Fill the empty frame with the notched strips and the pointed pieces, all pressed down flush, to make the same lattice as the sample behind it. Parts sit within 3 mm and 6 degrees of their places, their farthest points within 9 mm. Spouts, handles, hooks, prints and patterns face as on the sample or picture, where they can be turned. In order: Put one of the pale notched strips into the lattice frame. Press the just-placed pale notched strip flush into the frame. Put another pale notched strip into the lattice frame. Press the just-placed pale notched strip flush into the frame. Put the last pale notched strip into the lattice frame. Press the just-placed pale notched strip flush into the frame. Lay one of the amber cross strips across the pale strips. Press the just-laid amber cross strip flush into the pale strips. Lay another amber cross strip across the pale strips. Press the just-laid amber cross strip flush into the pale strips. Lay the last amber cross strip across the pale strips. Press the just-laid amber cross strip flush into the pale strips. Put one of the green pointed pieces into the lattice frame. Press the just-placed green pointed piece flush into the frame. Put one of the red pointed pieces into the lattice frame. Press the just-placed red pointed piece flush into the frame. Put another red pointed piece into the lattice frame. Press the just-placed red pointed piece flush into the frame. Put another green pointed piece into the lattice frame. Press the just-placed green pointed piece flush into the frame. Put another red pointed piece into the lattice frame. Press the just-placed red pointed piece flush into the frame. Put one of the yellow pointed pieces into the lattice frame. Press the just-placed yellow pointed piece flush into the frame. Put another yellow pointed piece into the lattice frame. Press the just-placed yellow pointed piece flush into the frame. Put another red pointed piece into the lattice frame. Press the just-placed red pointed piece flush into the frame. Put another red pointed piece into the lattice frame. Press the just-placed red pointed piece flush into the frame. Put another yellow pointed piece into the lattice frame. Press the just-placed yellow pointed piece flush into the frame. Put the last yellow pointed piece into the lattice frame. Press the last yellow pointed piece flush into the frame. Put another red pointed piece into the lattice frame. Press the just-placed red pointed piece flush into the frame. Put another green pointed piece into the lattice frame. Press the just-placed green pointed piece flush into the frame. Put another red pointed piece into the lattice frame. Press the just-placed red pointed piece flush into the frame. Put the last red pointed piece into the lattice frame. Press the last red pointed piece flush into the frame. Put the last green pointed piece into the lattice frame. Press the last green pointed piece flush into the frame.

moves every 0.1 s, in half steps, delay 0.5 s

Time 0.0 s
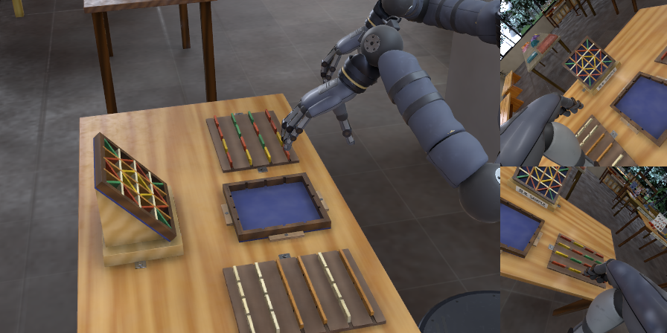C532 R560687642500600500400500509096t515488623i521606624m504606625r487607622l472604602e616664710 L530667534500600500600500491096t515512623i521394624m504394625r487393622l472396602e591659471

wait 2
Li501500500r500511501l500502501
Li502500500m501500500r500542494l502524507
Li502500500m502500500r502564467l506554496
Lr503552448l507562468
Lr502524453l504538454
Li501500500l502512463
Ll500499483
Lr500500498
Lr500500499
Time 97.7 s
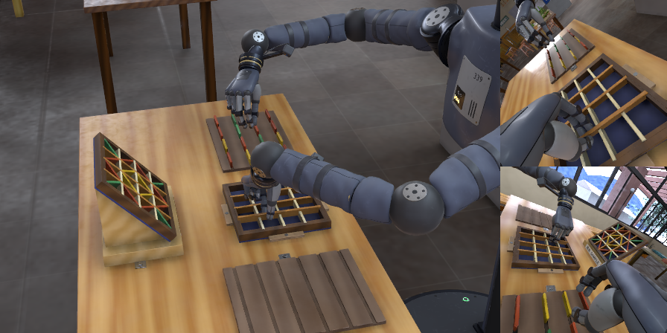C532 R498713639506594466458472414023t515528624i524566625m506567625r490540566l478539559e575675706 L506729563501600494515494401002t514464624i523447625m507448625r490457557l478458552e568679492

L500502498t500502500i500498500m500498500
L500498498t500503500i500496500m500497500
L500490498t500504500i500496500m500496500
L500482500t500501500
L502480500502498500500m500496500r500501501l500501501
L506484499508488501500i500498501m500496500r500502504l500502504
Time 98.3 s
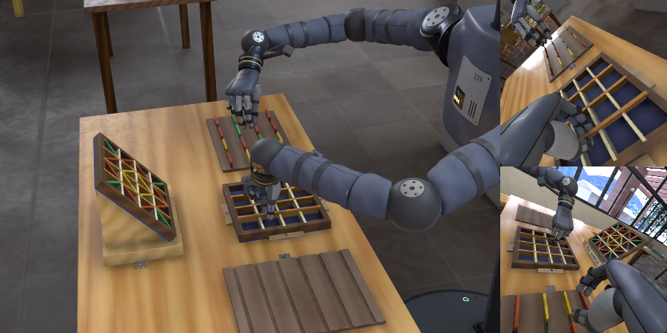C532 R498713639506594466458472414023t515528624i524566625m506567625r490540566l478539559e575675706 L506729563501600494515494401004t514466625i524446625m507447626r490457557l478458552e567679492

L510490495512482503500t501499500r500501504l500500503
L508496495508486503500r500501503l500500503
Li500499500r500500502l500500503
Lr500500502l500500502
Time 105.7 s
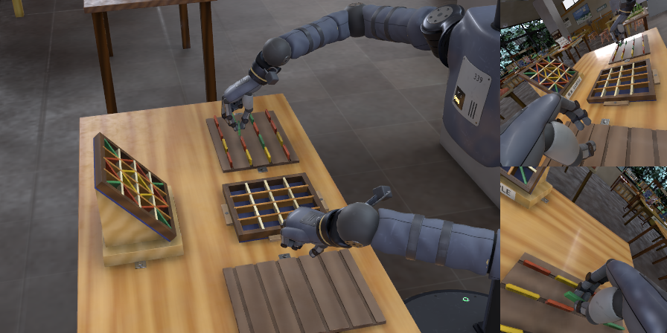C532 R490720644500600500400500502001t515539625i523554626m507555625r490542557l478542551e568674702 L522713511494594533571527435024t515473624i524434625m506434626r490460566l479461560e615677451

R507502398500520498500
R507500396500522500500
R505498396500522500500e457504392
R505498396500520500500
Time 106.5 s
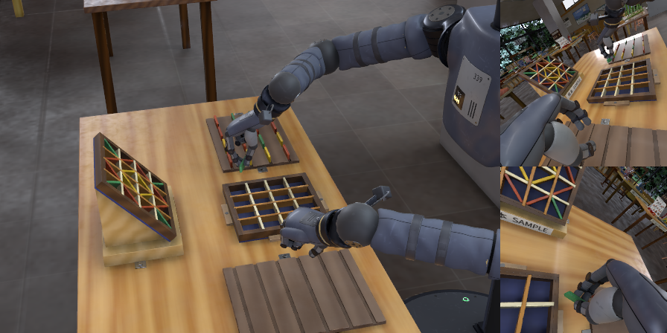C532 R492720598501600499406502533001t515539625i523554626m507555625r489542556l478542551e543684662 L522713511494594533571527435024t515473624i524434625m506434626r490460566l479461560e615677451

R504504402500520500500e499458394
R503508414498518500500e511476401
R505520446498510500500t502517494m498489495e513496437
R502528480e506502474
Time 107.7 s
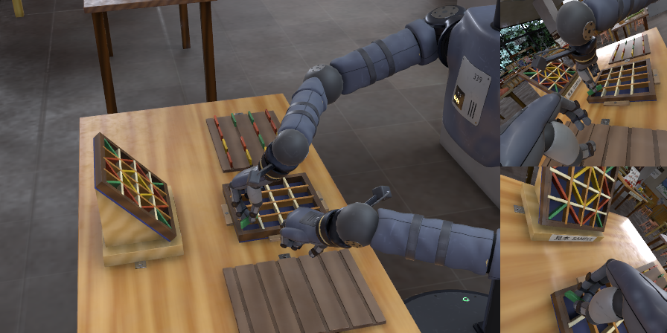C532 R495725553502600499420502560001t515538625i523554626m505554625r489542556l478542551e541677615 L522713511494594533571527435024t515473624i524434625m506434626r490460566l479461560e615677451

R500508500e498492498
R500506500e498488498
R500504500498500502500
R502504500494500505500
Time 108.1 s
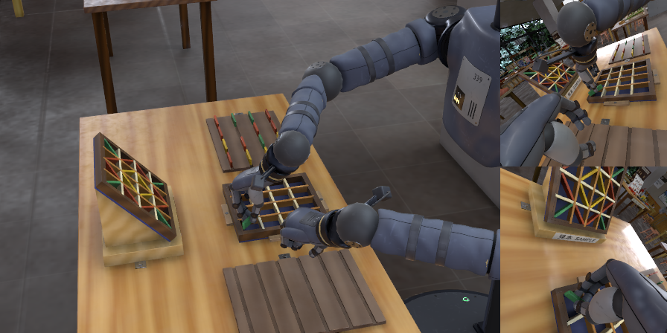C532 R495726554503600504415501553001t515538625i523554626m505554625r489542556l478542551e540675615 L522713511494594533571527435024t515473624i524434625m506434626r490460566l479461560e615677451

R502506502492500505500
R502508502494500503500
R502506502496500502500t501518493i499492496m500491495
hold
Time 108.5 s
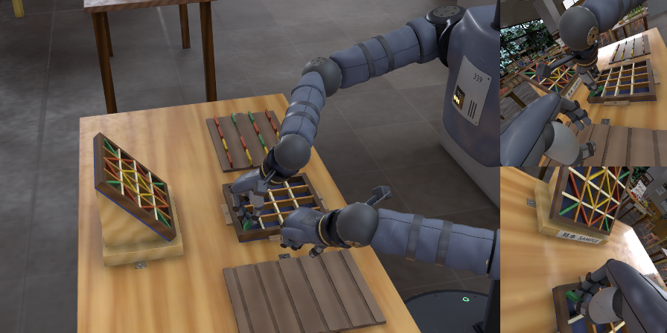C532 R495727553504600506414500551001t515538625i523555626m505553625r489542556l478542551e540672615 L522713510494594533571527435024t515473624i524434625m506434626r490460566l479461560e615676451

R502504500
hold
Rt500513496i498494498m500493496
R500502500t500504499i499498500m500497499
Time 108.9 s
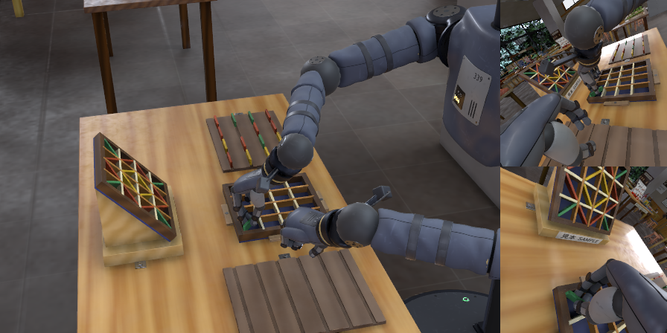C532 R495728554500600501414499551001t515538625i523555626m505553625r489542556l478542551e539673618 L522713511494594533571527435024t515473624i524434625m506434626r490460566l479461560e615676451

R500500500t500499500i500501500m500501500
Rt500498500i500502500m499502500
R500498500t500497500i500503500m500503500
R500494500t500496500i500504500m500504500
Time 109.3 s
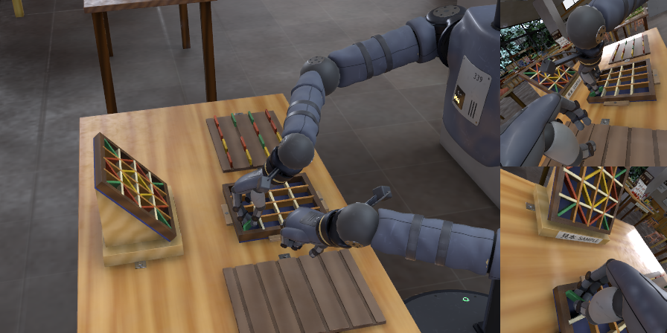C532 R496728554500600500414500551001t515539625i524555625m506554625r489542556l478542551e539673618 L522713511494594533571527435024t515473624i524434625m506434626r490460566l479461560e615676451

R500490500500502500500m500504500r500500503l500498504
R500482500500512500500m500503500r500499504l500499503
R502478502500520500500r501498507l501498506
R502486500500516500500r500499504
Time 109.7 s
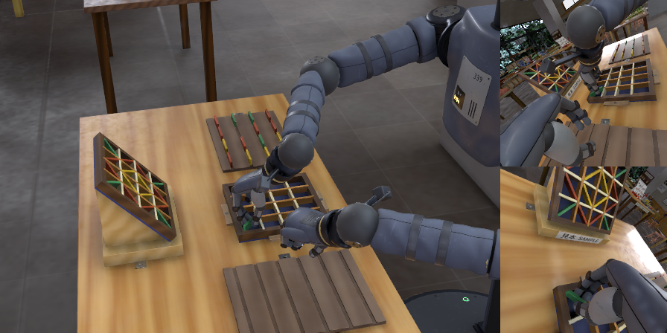C532 R495728554500600500414500551005t515537625i524557626m506556625r489542556l478542551e539673618 L522713511494594533571527435024t515473624i524434625m506434626r490460566l479461560e615676451

Rr500501504l500500503
Rr500500502l500500502
Rr500500502
Rt500506500i500495500m500496500r500499502l501499502
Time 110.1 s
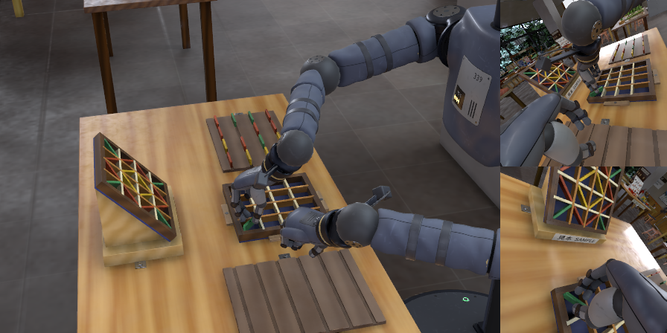C532 R496725554500600500418500558012t515533625i524560626m506560625r490541560l478540554e539672616 L522713511494594533571527435024t515473624i524434625m506434626r490460566l479461560e615676451

R498498502498500502500i500494500m500495500
Rt500507500i500494500m500495500
R498502504t500506500i499494500m500495500
R500506502i500495500m500495500
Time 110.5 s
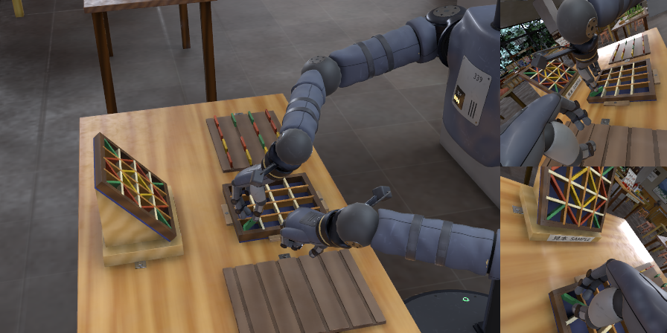C532 R496724554500600500420500560012t515533625i524561626m506560625r490541564l478540558e539672616 L522713511494594533571527435024t515473624i524434625m506434626r490460566l479461560e615676451

R500512500t500505498i499498499m500499499
R500518500t501514495i498493497m500495497r500500499l500501499
R500520500t501515495i498493497m500495497r500500497l501500497
R500522502t502522490i497489495m499490495
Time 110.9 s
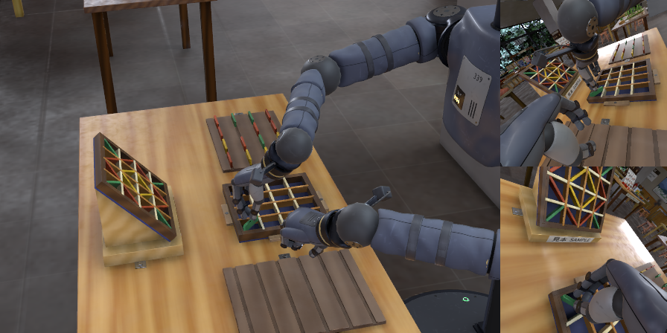C532 R495724554499600499420500560001t515539625i524555626m506556625r490541566l479539559e539672616 L522713511494594533571527435024t515473624i524434625m506434626r490460566l479461560e615676451

R498522502t502516494i498492497m499493497r500500497l501500497
R498518502t501510496i499495498m500496498r500500497
R500514502t502510497
Rt502508497r500501498l500501499
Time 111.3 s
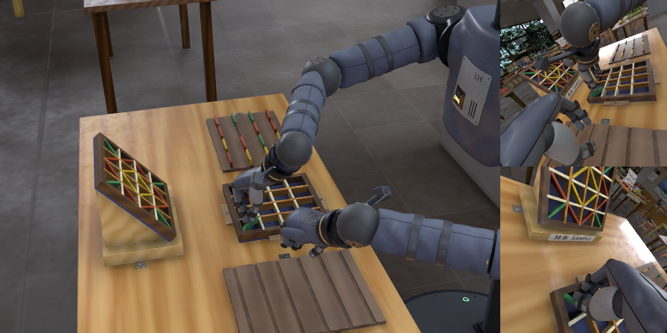C532 R495726554499600499420500560000t515544624i523552625m506552624r490541565l479539559e540673616 L522713510494594533571528435024t515473624i524434625m506434626r490460566l479461560e615676451

Rt501506498i499496499m500497499r500501500l500501500
hold
Rt501505499i499497499m500498500r500500501l500500501
R500506502500500500500t500502500i500499500m500499500r500499500
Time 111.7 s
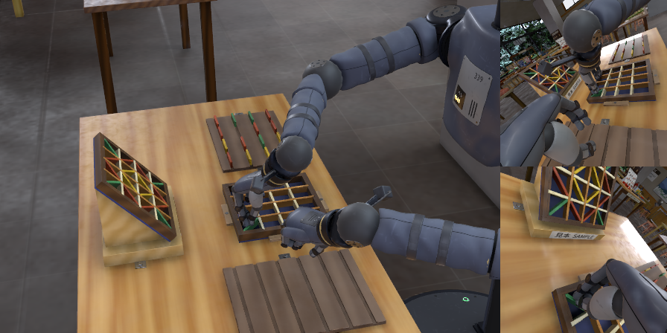C532 R495728554499600499420500560000t514545624i524551625m506552625r490540561l479539555e540675616 L522713511494594533571528435024t515473624i524434625m506434626r490460566l479461560e615676451

R498498502t500499500i500501500m500501500r500500499l500500499
R498486502500498500500t500498500i500503500m500502499r500500499l500500499
R499472506500496500500t500497499i500503499m500503499e493480515
R495462530500488502500t500488500i501510500m500510500r500500502l500500502e484474547
R491464557500478500500t500485500i500513500m500512500r500499503l501499503e481478583
R487478583500474500500i499510500m500509501r500499504l501499504e485486607
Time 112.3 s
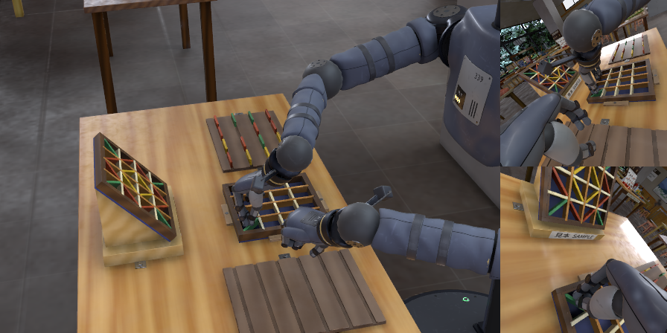C532 R495728554499600499420500560000t515545624i524552626m506553625r490541561l479540555e540675616 L522713511494594533571528435024t515473624i524434625m506434626r490460566l479461560e615676451

R484492595500472500500t500493500r500500502e494494620
R483498599500470498500t500497500r500500502l500500502e502494619
R484500597500470498500e512490619
R484498597500470500500
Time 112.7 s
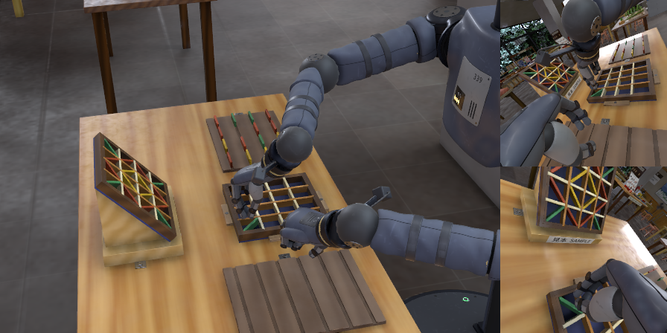C532 R494722558498600499416499554006t515538624i525559626m506560625r490541561l478540556e537670626 L522713510494594533571528435024t515473624i524434625m506434626r490460566l479461560e615677451

R483500599500472500500r500500501
R483500599502472500500
R483500599502470500500e542484598
R484498597500470500500
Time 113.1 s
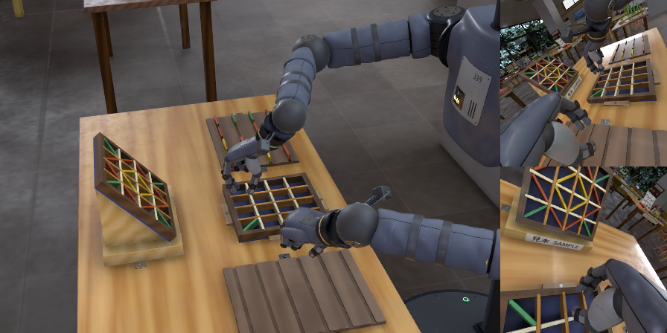C532 R491720577499600499407499537023t515528624i523566625m506566625r490540565l479539559e536669646 L522713511494594533571527435024t515473624i524434625m506434626r490460566l479461560e615677451

R486498597500472498500
R486504593500474498500 L500500500
R485510581500476500500
R490520551500484500500
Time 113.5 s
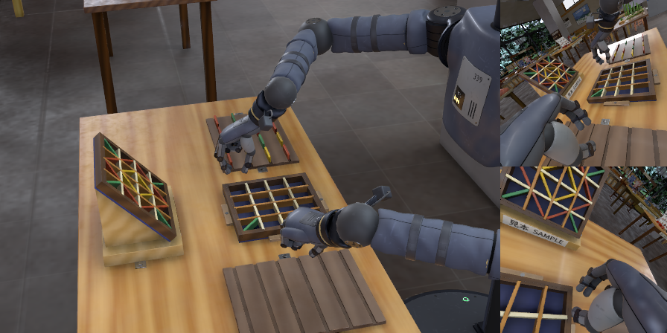C532 R488720598499600499401499515023t515528624i523566625m506566625r490540566l479539559e542668671 L522713511494594533571528435024t515473624i524434625m506434626r490460566l479461560e615677451

R496526520500492500500
R500520504
hold
hold
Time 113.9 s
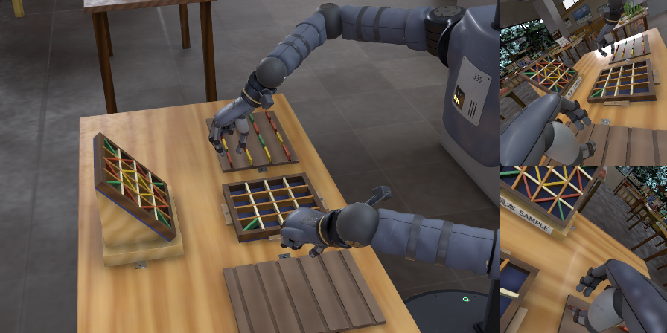C532 R484721622500600500400500491023t515528624i523566625m506566625r490540566l479539559e556665692 L522713511494594533571528435024t515473624i524434625m506434626r490460566l479461560e615677451

hold
R502514498500502500500t500505500i500495500m500495500
R502528496502502500500
R500530498502502500500i500495500m500495500
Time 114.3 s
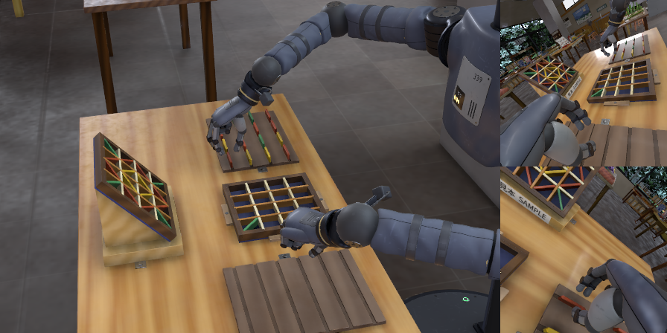C532 R483725627500600499401500485023t515528624i523566625m506566625r490540566l479539559e557666694 L522713510494594533571527435024t515473624i524434625m506434626r490460566l479461560e615677451

R500522500t500504500i500494500m500495500
R502512500t500504500i500495500m500495500e498500498
Rt500504500i500494500m500494500e498492500
Rt500504500i500494500m500494500
